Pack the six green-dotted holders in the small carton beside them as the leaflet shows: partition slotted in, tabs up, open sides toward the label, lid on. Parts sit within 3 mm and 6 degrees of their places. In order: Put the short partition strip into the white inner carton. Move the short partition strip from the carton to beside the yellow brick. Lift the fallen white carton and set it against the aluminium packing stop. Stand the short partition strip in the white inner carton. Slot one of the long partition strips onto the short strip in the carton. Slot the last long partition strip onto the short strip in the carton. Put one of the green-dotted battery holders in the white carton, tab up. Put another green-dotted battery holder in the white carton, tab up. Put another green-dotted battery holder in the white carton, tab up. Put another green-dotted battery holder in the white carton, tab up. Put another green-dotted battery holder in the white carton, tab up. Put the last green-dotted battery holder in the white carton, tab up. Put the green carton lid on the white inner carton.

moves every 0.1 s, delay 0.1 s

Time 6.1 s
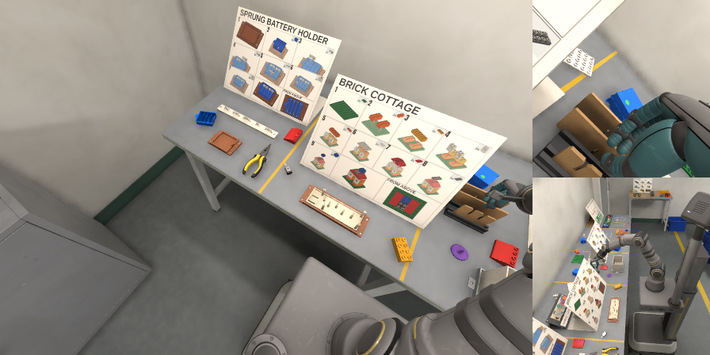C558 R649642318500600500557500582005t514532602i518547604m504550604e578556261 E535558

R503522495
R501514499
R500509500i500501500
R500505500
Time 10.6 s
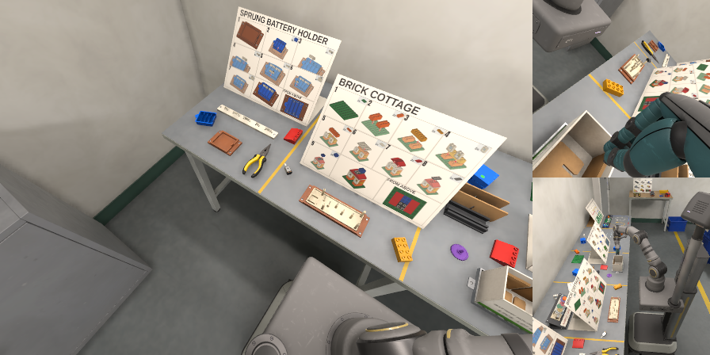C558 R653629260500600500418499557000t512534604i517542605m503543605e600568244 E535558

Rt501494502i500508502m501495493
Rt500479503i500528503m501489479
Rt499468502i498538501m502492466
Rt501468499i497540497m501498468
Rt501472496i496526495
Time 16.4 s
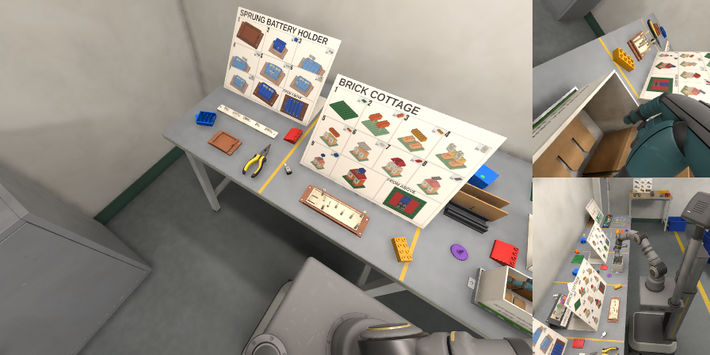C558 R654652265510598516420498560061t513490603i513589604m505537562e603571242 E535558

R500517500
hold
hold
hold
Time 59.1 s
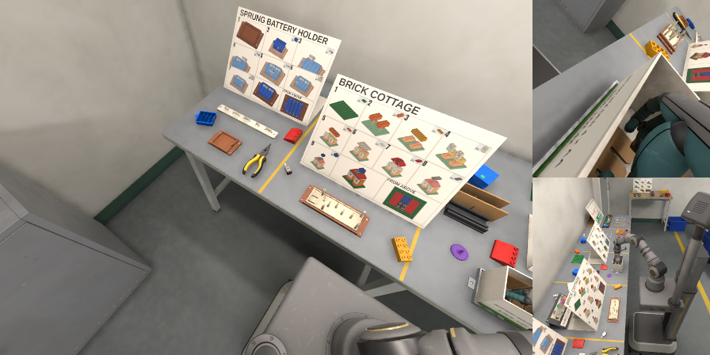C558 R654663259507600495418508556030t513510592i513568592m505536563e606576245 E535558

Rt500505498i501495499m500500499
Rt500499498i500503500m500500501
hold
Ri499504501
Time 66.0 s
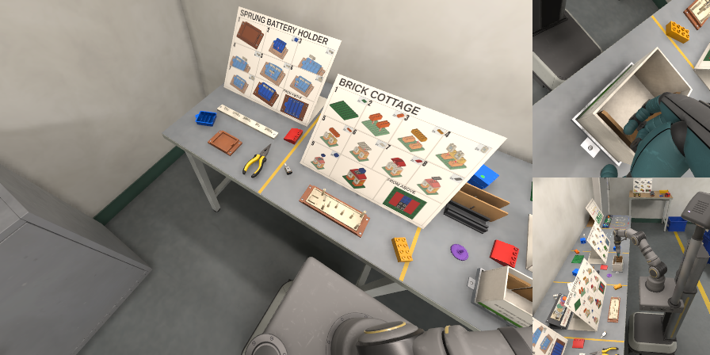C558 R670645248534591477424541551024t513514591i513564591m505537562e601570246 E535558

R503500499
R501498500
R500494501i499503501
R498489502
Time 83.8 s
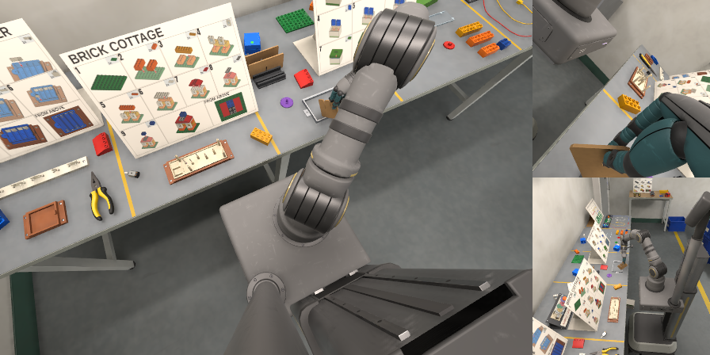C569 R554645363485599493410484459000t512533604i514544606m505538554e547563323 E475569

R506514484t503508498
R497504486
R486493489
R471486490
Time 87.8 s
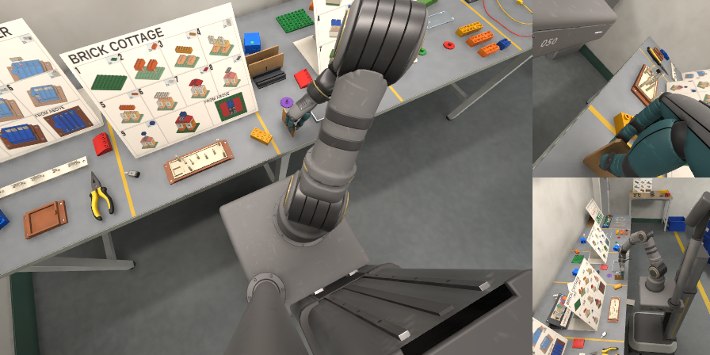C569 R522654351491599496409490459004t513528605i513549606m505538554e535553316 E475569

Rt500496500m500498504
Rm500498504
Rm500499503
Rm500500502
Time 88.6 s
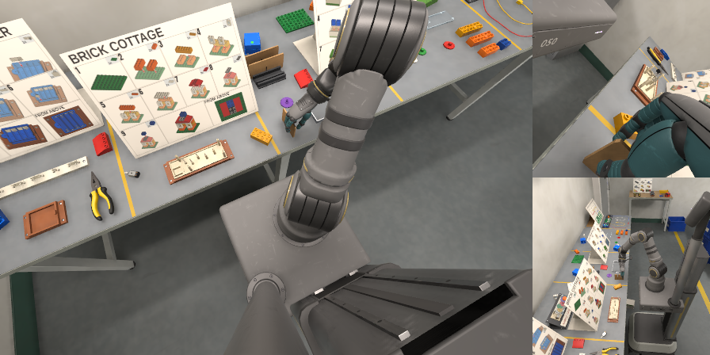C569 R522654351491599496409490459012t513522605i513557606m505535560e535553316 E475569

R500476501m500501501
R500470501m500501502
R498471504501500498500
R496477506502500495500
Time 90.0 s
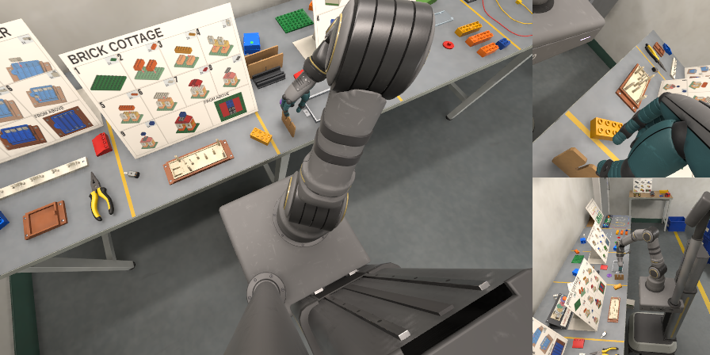C569 R518638355500600501410500457012t513522605i513557606m505537563e528547306 E474569

E405487
E377483
E354480
E338477
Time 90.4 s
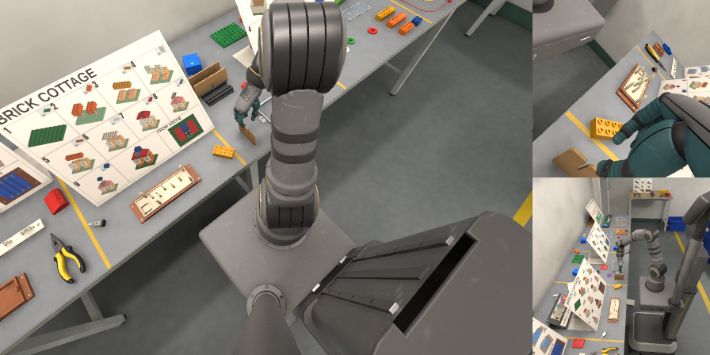C565 R472639352500600501433500425012t513522605i513557606m505537563e500548310 E451565

E329476
E328476
E336478
E350480
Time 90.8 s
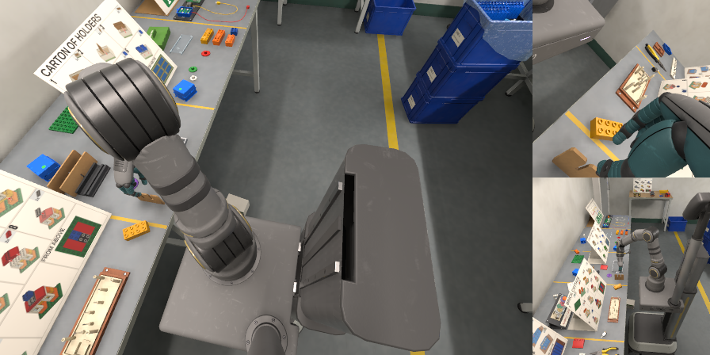C560 R404640303500600500498500400012t513522605i513557606m505537563e452549290 E410560

E372483
E400486
E432490
hold
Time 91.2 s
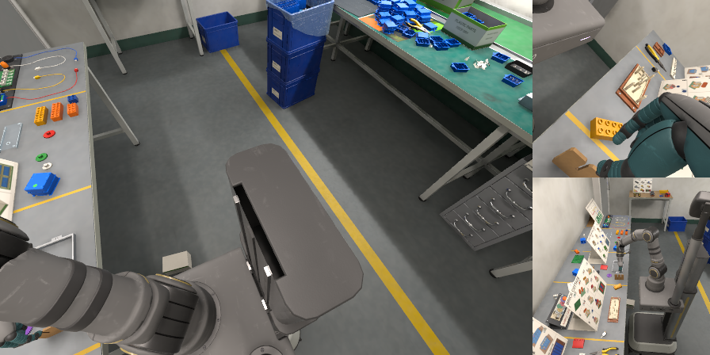C556 R383641244499600500549500413012t513522605i513557606m505537563e431551257 E380556

hold
hold
hold
hold
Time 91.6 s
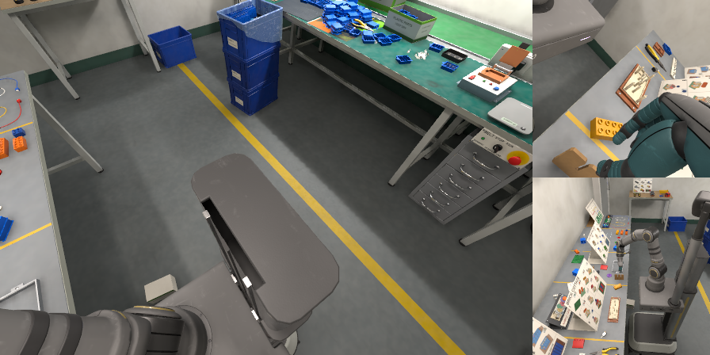C555 R382642233499600500556500417012t513522605i513557606m505537563e429551251 E375555

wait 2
B498499500
B490495500
B479489500
B467483500
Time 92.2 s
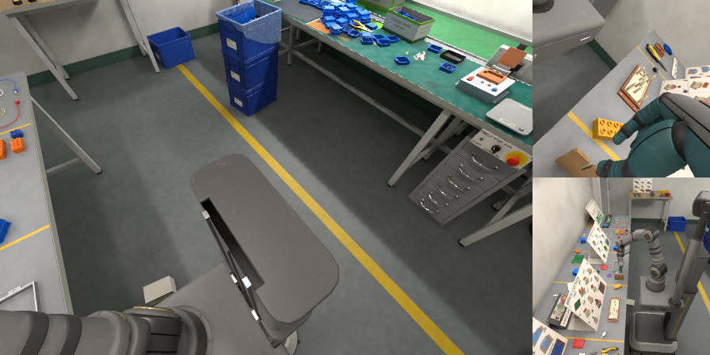C555 R383642233500600500556500417012t513522605i513557606m505537563e430551252 E375555

R501499503 B458477500
B450473500
B444471500
B441470500
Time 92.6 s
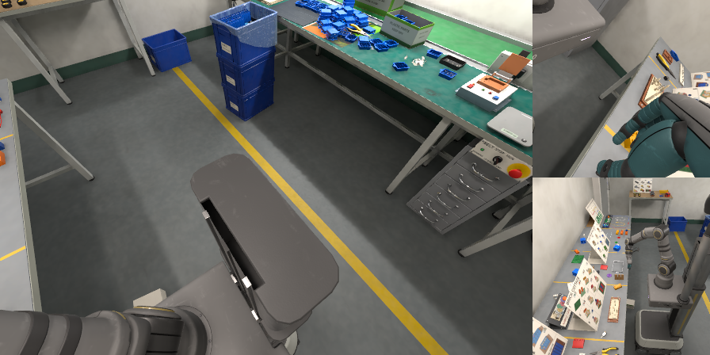C555 R383642233500600500556500417012t513522605i513557606m505537563e430551251 E375555

B442470500
B445471500
B451474500
B459478500
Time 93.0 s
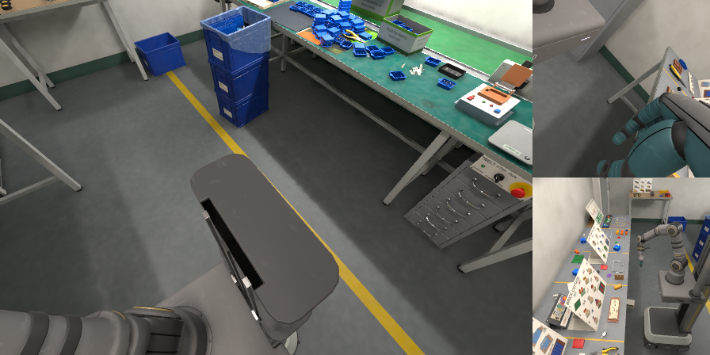C555 R382642233499600500556500417012t513522605i513557606m505537563e428551248 E375555

B469483500
B480489500
hold
hold
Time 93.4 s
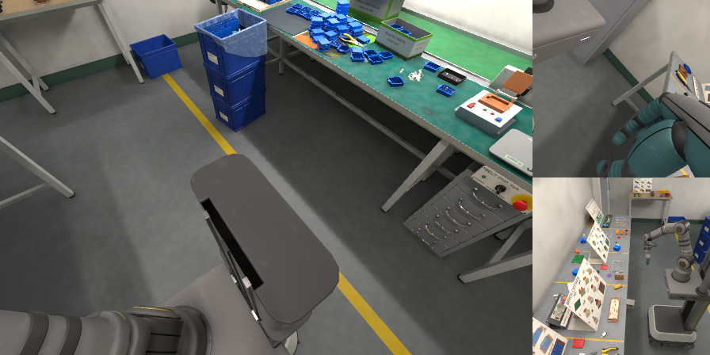C555 R382642233499600500556500417012t513522605i513557606m505537563e429551250 E375555

hold
hold
hold
hold
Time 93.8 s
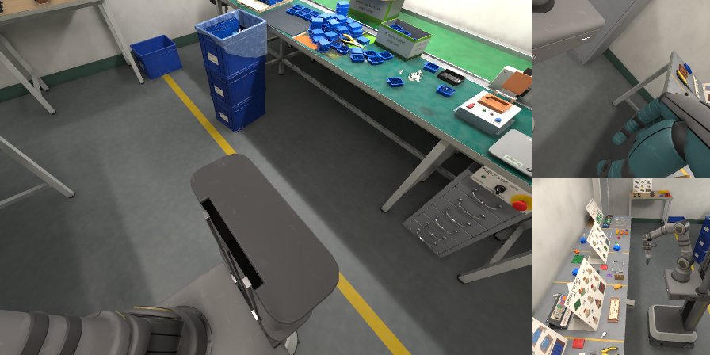C555 R382642233499600500556500417012t513522605i513557606m505537563e430551251 E375555

R499499500500502500500i500499500
R496492503500510500500t500495500i500505500
R492484507500521500500t500489500i500510500
R488477510500530500500t500484500i500515500
R486474511500535500500t500482500i500518500
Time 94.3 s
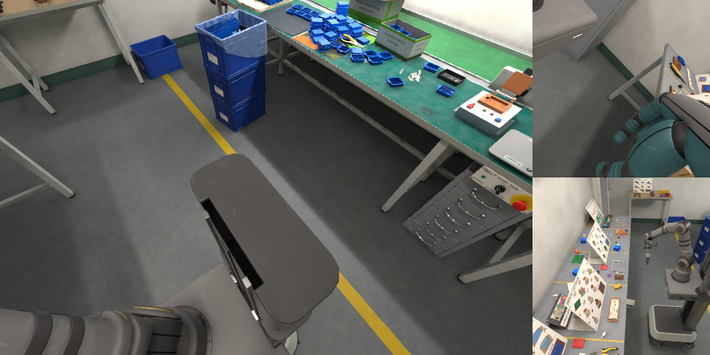C555 R381638235499600500543500410022t513516605i513563606m505537563e434549251 E375555

R485473513500537500500t500481499i500518499
R484474514500538499500t500481499i500518498
R482477516500538499500
R481480518499538499500t500493499
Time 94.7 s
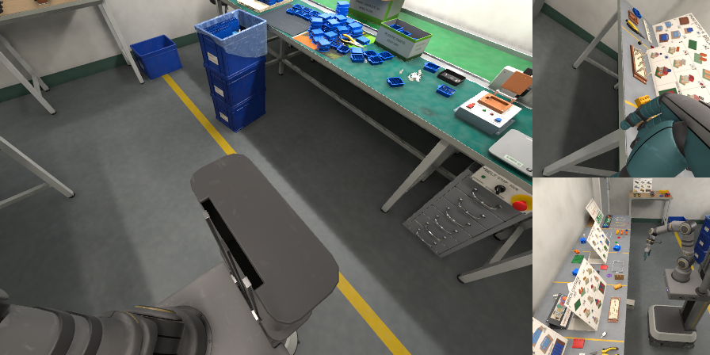C555 R376630239500600501505501400051t513496605i513583605m505537563e440548251 E375555

R480482521499538500500
R478485524500538500500
R475490528500538499500
R472494533499538499500
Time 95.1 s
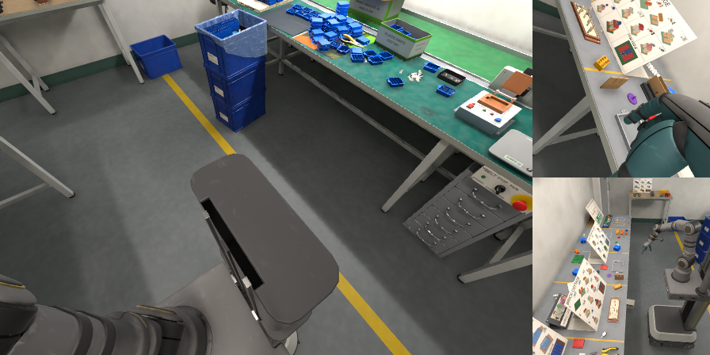C555 R369623246501600500458500409061t513490603i513589604m505537563e446547251 E375555

R469501539499538499500
R466506544499538499500
R464510547499538499500
R463512548498538499500
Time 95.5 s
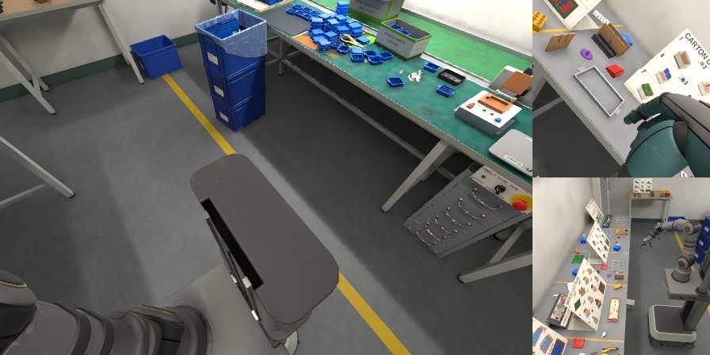C555 R357623261503600497418500443061t513489603i513589604m505537563e442547253 E375555

R464514548498538500500
R465516547498538500500
R468522542498538500500
R472529535498538500500
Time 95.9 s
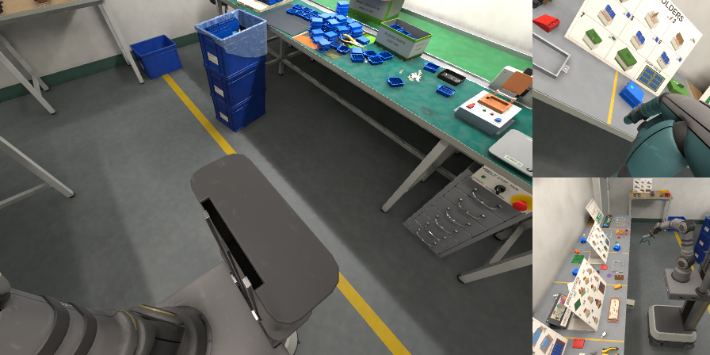C555 R346627276502600493402500480061t513489603i513589604m505537563e435549255 E375555

R480542523498538501500
R488553511499537501500
R498564497499534501500
R505569486499531501500
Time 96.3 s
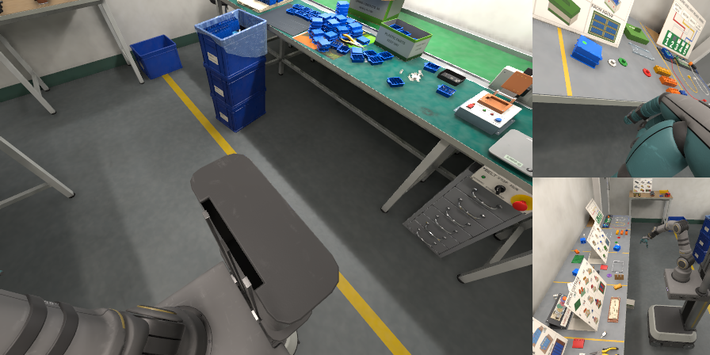C555 R338641286498599490404501527061t512489603i513589604m505537563e425553256 E375555

R510572479499528501500
R512573476499527502500
R512573476499527502500
R512572477498527502500
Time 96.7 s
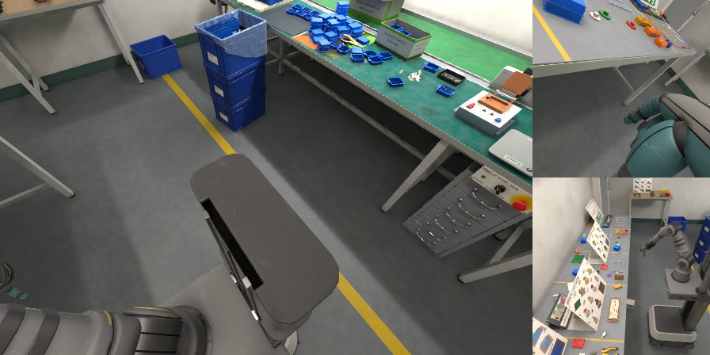C555 R340665280492599490420500560061t512489603i513589604m505537563e414560254 E375555

R512570477498527502500
R512567478499526502500
R510557481500522501500
R508544486500516501500
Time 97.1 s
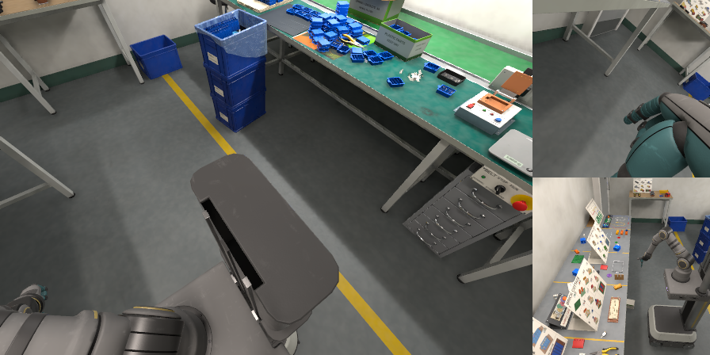C555 R345693271486599491447500585061t512489603i513589604m505537563e398578251 E375555

R504525492500509501500
R502511496500504501500
hold
hold
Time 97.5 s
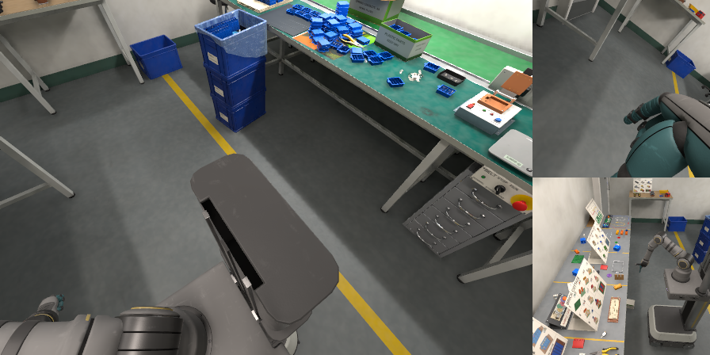C555 R347702269484598493457500591061t512489603i513589604m505537563e395583249 E375555

hold
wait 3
E504500
E520500
E547500
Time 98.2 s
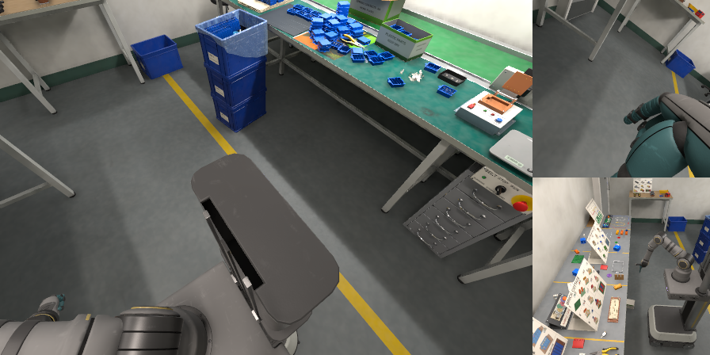C555 R347702270484598493458500591061t512489603i513589604m505537563e395583250 E375555

E580500
E611500
E636500
E654500
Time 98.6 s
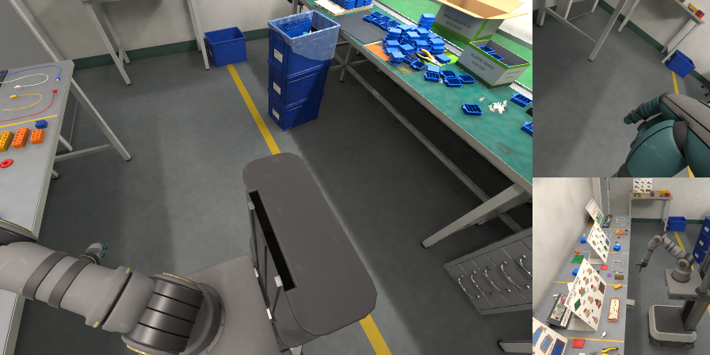C555 R373702328483598500497500600061t512489603i513589604m505537563e410583291 E399555

E663500
E662500
E652500
E633500
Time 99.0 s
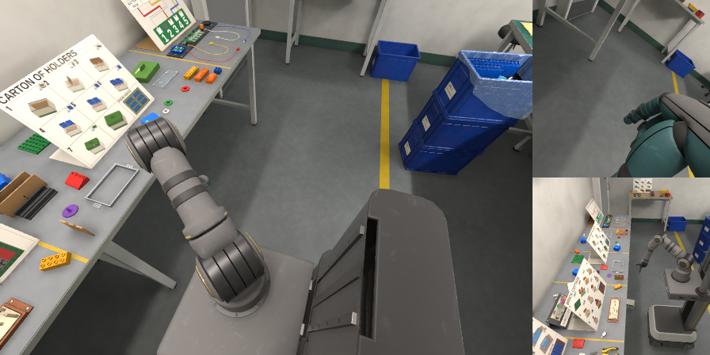C555 R460702387486598511560500580061t512489603i513589604m505537563e465583335 E437555

E606500
E573500
hold
hold
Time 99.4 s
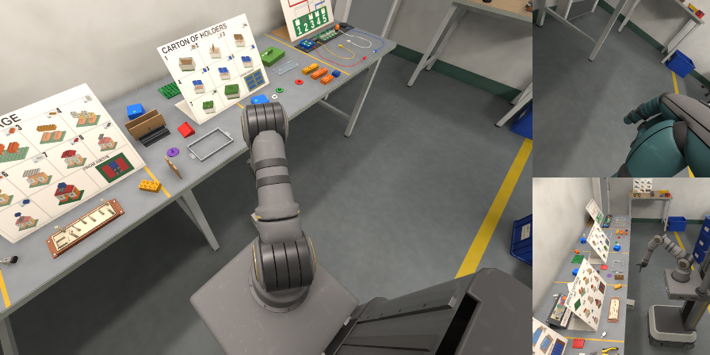C555 R519702391491598515585500552061t512489603i513589604m505537563e505583342 E459555

hold
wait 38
Ri500501500
Rt500496499i501505498m499501506
Rt500489495i503512494m498514524
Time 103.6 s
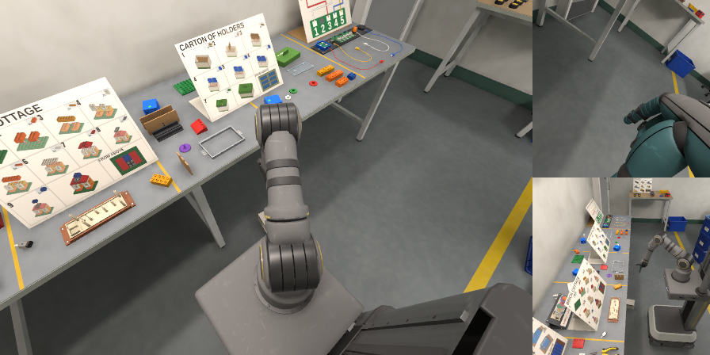C555 R522702391491598515587500550061t513489603i513590604m505537563e507583341 E460555

Rt500484490i504516490m498546534
Rt499484488i504517489m499565524
Rt499489490i503514489m500562505
Rt499494494i502511491
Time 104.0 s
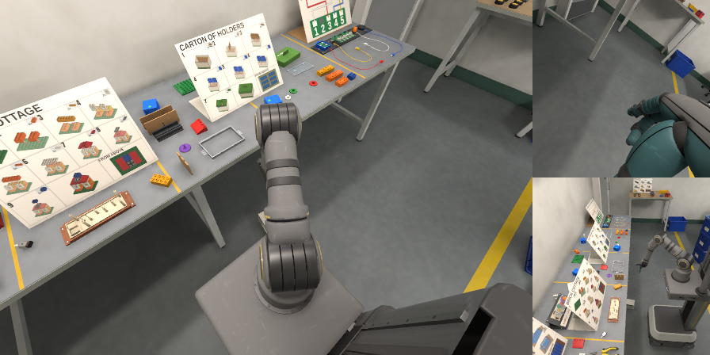C555 R522702391491598515587500550081t512475595i516602598m503573598e507583341 E460555

Rt501497497i501507493
Ri501505494
Ri500503495
Ri500503496
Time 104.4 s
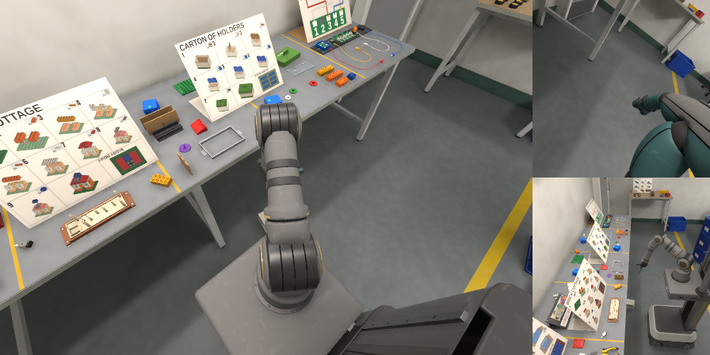C555 R522702391491598515587500550081t512469589i518610592m504610591e507583341 E460555

hold
Ri500499500
R500501500i500498501
R500503500e503503500
